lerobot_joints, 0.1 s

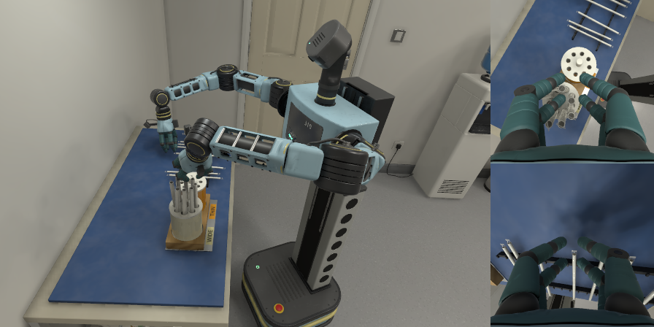R joints 90 66 -100 75 106 -82 120, 494 -406 57, -8 22 -97, -39 -90 -18, 14, tips 19 -15 131, 19 15 131, -19 15 131, -19 -16 131. L joints 122 34 -115 89 -40 61 -136, 509 34 252, 1 -55 -84, -100 -5 1, 19, tips 19 18 131, 19 -18 131, -19 -18 131, -19 18 131. Torso joints 683. Base. Camera 668 727 795, -35 -73 -58, -92 39 7
{"right_j1.pos": 89.9, "right_j2.pos": 65.8, "right_j3.pos": -100.5, "right_j4.pos": 75.3, "right_j5.pos": 106.2, "right_j6.pos": -82.2, "right_j7.pos": 119.9, "right_grip.pos": 13, "right_thumb_x.pos": 18.5, "right_thumb_y.pos": -15.2, "right_thumb_z.pos": 131.0, "right_index_x.pos": 18.6, "right_index_y.pos": 15.3, "right_index_z.pos": 131.0, "right_middle_x.pos": -18.6, "right_middle_y.pos": 14.9, "right_middle_z.pos": 131.1, "right_ring_x.pos": -18.6, "right_ring_y.pos": -15.6, "right_ring_z.pos": 131.3, "left_j1.pos": 122.0, "left_j2.pos": 33.7, "left_j3.pos": -114.8, "left_j4.pos": 89.1, "left_j5.pos": -39.9, "left_j6.pos": 60.7, "left_j7.pos": -135.8, "left_grip.pos": 17, "left_thumb_x.pos": 18.6, "left_thumb_y.pos": 17.6, "left_thumb_z.pos": 131.3, "left_index_x.pos": 18.6, "left_index_y.pos": -17.6, "left_index_z.pos": 131.4, "left_middle_x.pos": -18.6, "left_middle_y.pos": -18.0, "left_middle_z.pos": 131.0, "left_ring_x.pos": -18.6, "left_ring_y.pos": 18.0, "left_ring_z.pos": 130.9, "t1.pos": 682.9, "forward.pos": 0.0, "left.pos": 0.0, "turn_left.pos": 0.0}

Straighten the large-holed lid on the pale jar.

{"right_j1.pos": 90.0, "right_j2.pos": 65.9, "right_j3.pos": -100.5, "right_j4.pos": 75.4, "right_j5.pos": 106.1, "right_j6.pos": -82.3, "right_j7.pos": 120.0, "right_grip.pos": 13, "right_thumb_x.pos": 18.5, "right_thumb_y.pos": -14.4, "right_thumb_z.pos": 130.9, "right_index_x.pos": 18.6, "right_index_y.pos": 14.6, "right_index_z.pos": 130.9, "right_middle_x.pos": -18.6, "right_middle_y.pos": 14.7, "right_middle_z.pos": 131.1, "right_ring_x.pos": -18.6, "right_ring_y.pos": -16.1, "right_ring_z.pos": 131.2, "left_j1.pos": 123.9, "left_j2.pos": 33.1, "left_j3.pos": -114.9, "left_j4.pos": 87.9, "left_j5.pos": -38.3, "left_j6.pos": 62.3, "left_j7.pos": -135.7, "left_grip.pos": 17, "left_thumb_x.pos": 18.5, "left_thumb_y.pos": 17.8, "left_thumb_z.pos": 131.4, "left_index_x.pos": 18.6, "left_index_y.pos": -17.7, "left_index_z.pos": 131.6, "left_middle_x.pos": -18.6, "left_middle_y.pos": -17.9, "left_middle_z.pos": 131.0, "left_ring_x.pos": -18.6, "left_ring_y.pos": 17.3, "left_ring_z.pos": 131.1, "t1.pos": 682.1, "forward.pos": 0.0, "left.pos": 0.1, "turn_left.pos": 0.0}
